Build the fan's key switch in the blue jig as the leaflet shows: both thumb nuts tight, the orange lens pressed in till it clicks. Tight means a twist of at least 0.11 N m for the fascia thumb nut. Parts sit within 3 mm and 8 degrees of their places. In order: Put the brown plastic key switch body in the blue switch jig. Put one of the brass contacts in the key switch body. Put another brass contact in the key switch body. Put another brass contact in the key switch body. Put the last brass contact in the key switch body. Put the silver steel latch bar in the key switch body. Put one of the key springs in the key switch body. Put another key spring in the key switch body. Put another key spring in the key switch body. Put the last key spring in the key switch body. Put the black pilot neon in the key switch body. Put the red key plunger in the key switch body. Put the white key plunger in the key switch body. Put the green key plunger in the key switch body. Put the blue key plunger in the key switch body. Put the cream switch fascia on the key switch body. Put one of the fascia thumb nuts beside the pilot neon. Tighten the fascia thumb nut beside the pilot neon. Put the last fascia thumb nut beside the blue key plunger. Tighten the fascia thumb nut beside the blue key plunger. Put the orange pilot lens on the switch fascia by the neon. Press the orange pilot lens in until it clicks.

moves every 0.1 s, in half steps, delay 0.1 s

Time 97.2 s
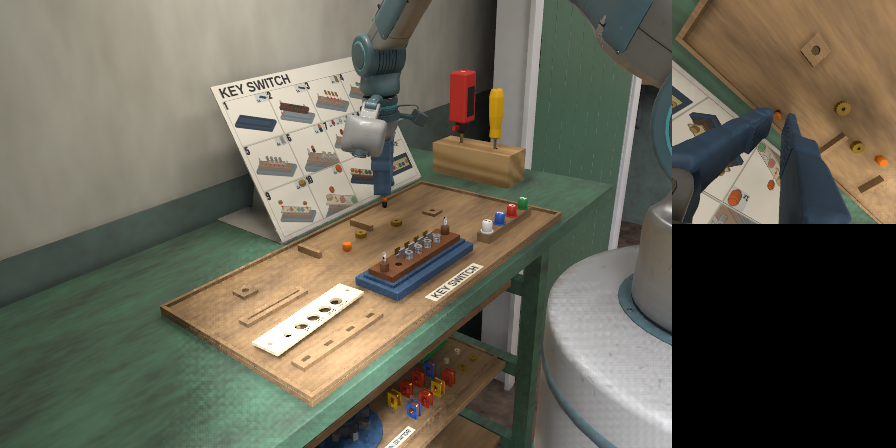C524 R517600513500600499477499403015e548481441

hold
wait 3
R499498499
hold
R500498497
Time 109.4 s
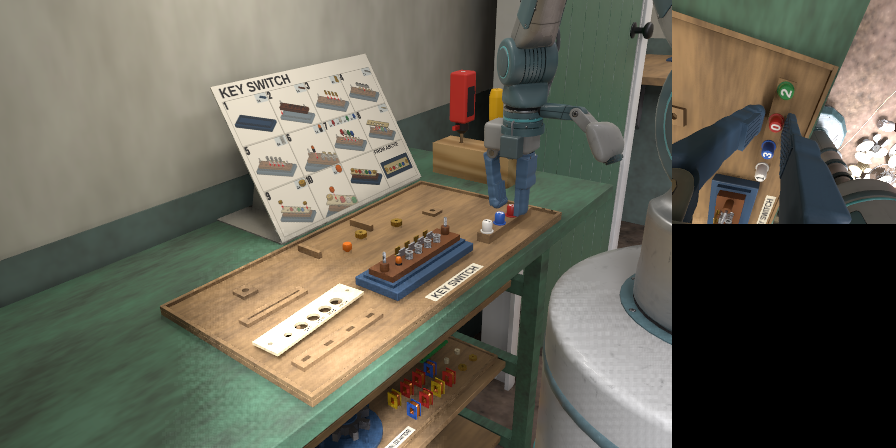C524 R574602486501600499573499431025e578460432

R500500497
hold
hold
hold
R500496497500500500484
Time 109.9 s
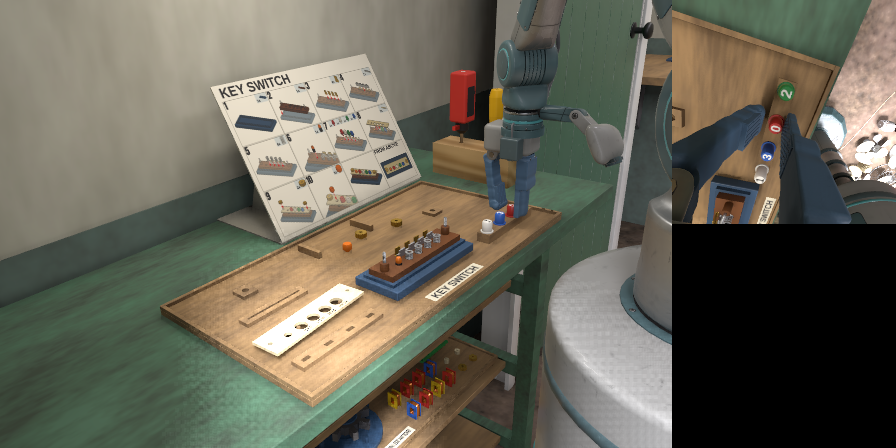C524 R574603486501600499573499431025e578460432

hold
hold
R499498499
R499492499
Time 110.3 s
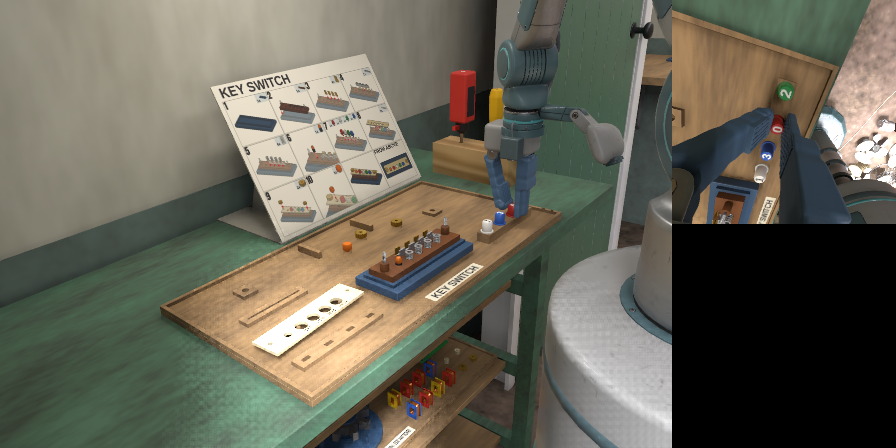C524 R574603486501600499573499431015e578460432

R499480499501500499493
R499466499
R497454497501500501500
R483454486
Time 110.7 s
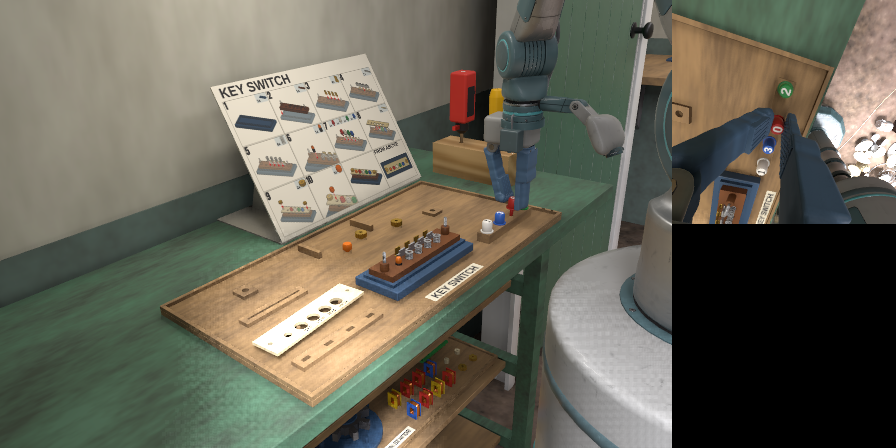C524 R574598486501600500573499431014e578458430

R460458464
R433466442499500499500
R412474426497500497500
R404480418
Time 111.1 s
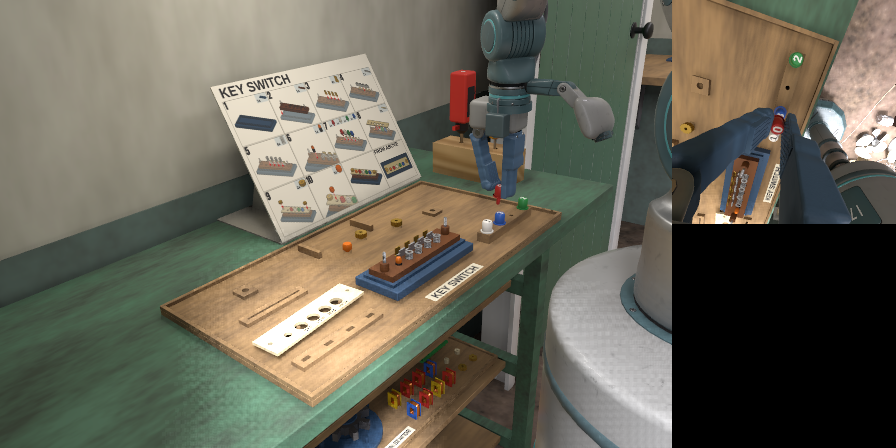C524 R564590477502600499572499431014e574451422

R400482413497500500500
R401482415497500500500
R404484418
R414488425497498500500
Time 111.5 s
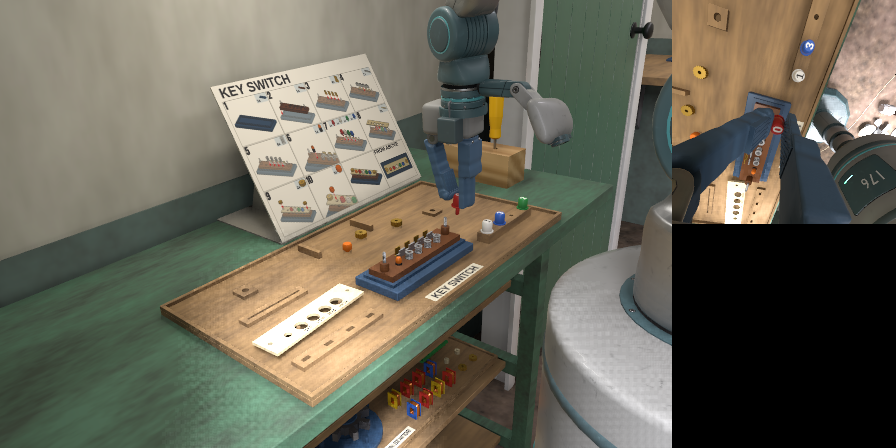C524 R543587460504600499572497431014e564446411

R425490434
R436494445496500501500
R450500457
R465508470
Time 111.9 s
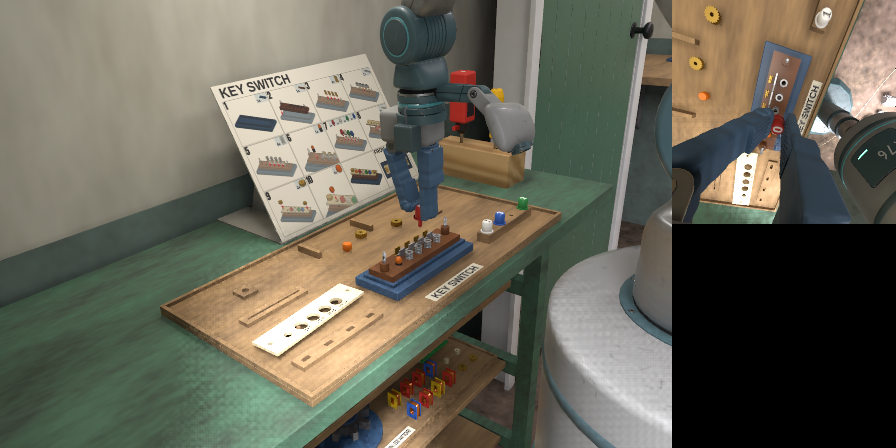C524 R527585447504600498572495431014e556443403

R482512481
R494510491
hold
R501498499
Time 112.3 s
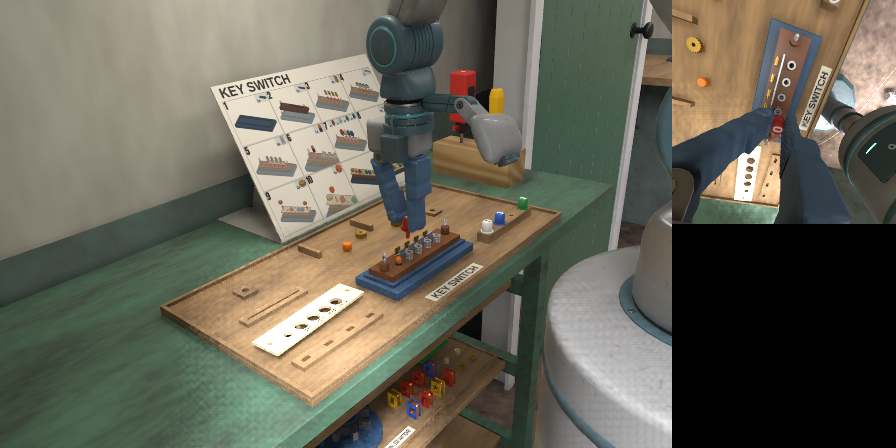C524 R524588444504600497573495431014e553444402

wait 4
R503498500
hold
R503498500
hold
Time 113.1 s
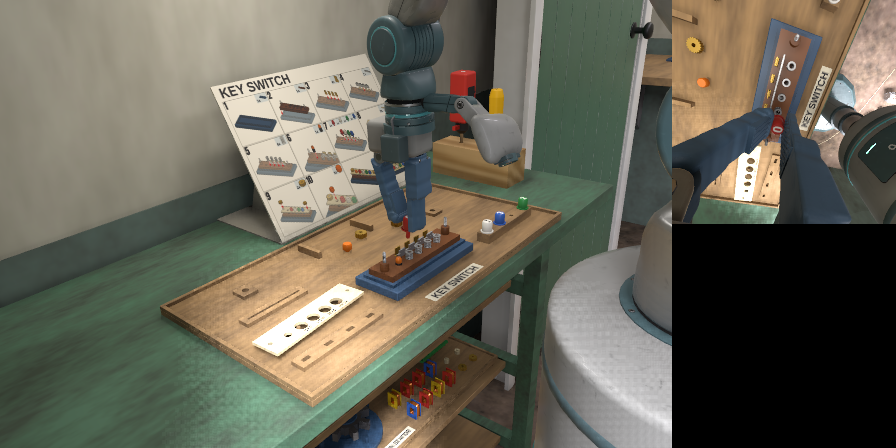C524 R524588444504600497573495431014e553444403

hold
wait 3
R501508496
R501518496
R500522497
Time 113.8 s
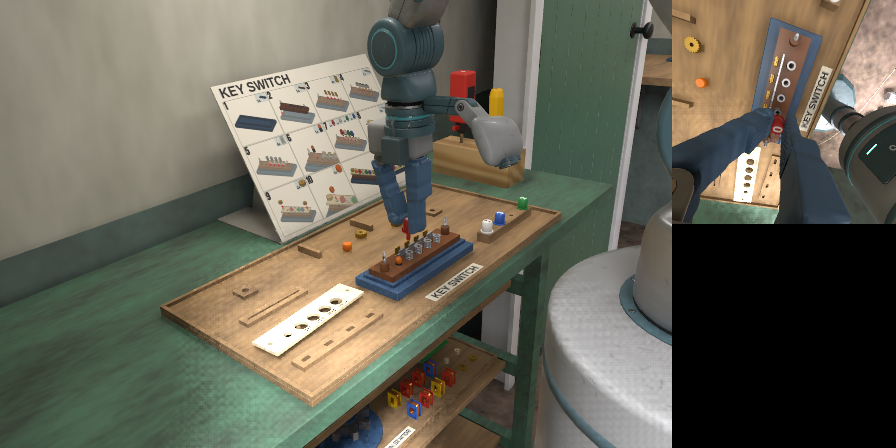C524 R524589444504600497573495431014e552445403

R501520499
R501514499500500500500
R501508499
R501506499
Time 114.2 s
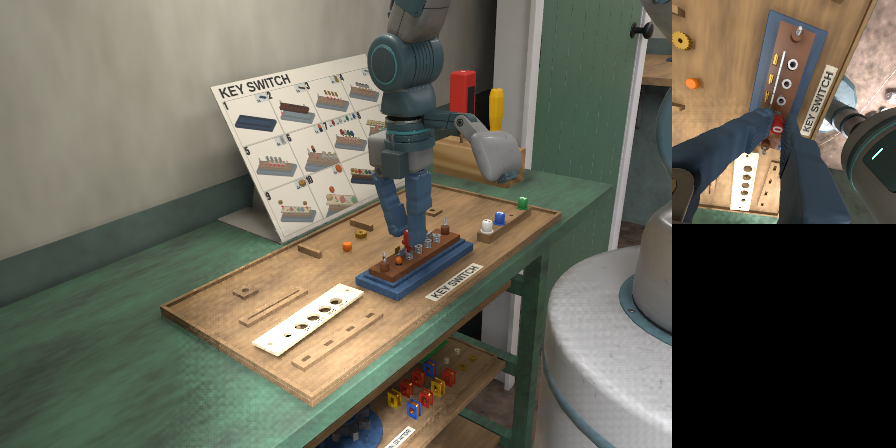C524 R524594444504600497573495431014e550447406

R501510499
R501512499
R501512499
hold
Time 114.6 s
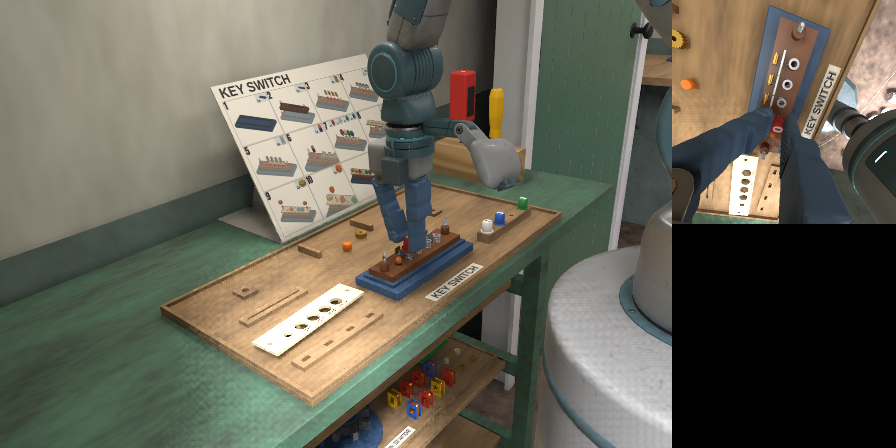C524 R524596444504600497573495431014e549449407

hold
hold
R501498499
R501498499500500500510
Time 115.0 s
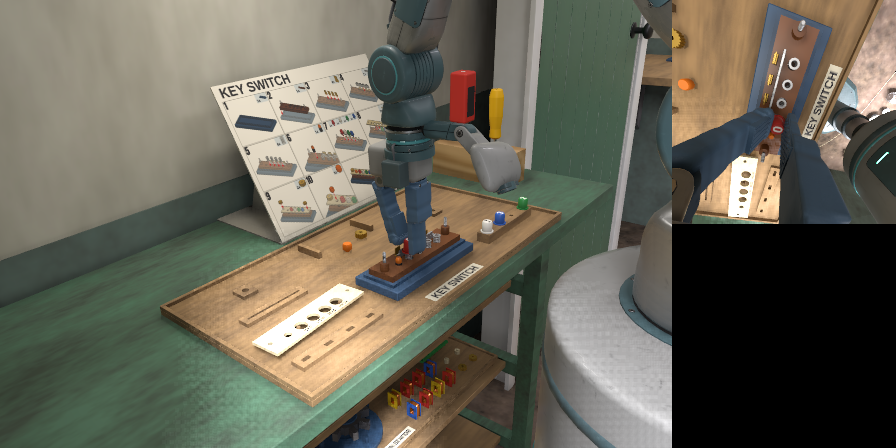C524 R524597444504600497573495431014e549449408

hold
hold
hold
hold
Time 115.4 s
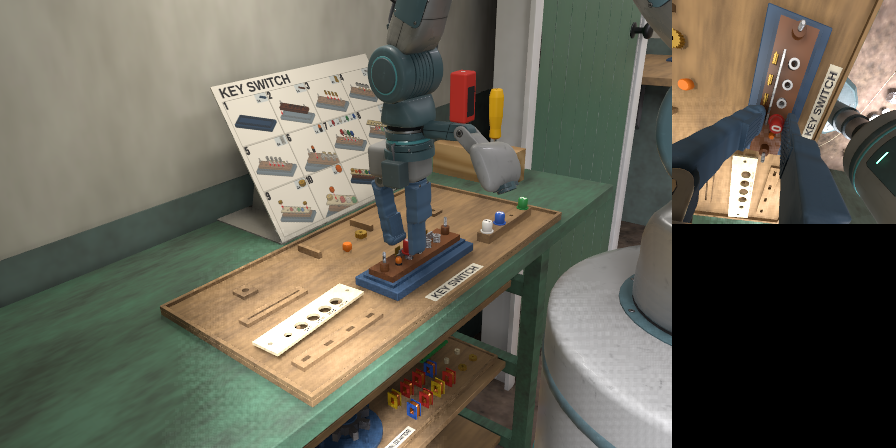C524 R524597444504600497573495431024e549449408

hold
R501496499
R503486497
R506474497
R514458506
R528452517
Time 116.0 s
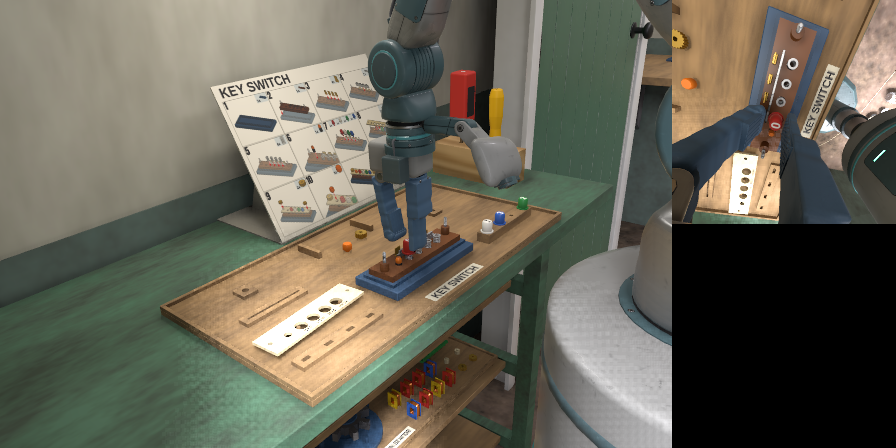C524 R524594443504600497573495431024e550447406

R556468541501500501500
R582492559
R596510571503500503500
R596518571
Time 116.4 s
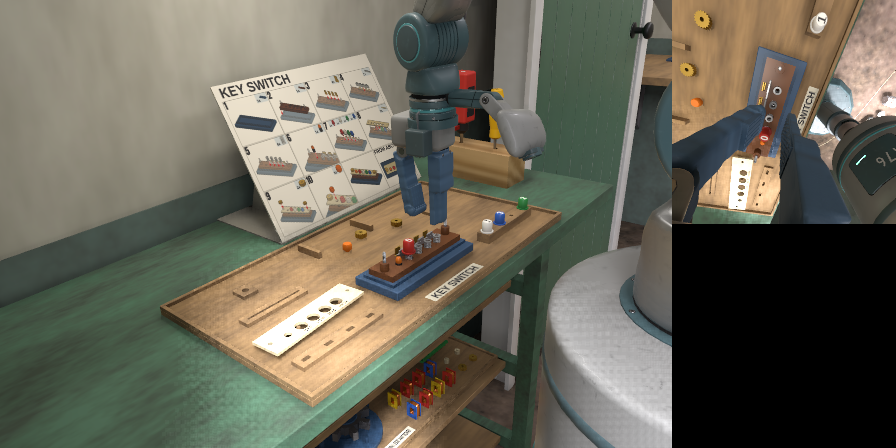C524 R535588451503600497573496431024e558445406

R588520562503500500500
R575518552503500500500
R560518539
R546518531504500499500
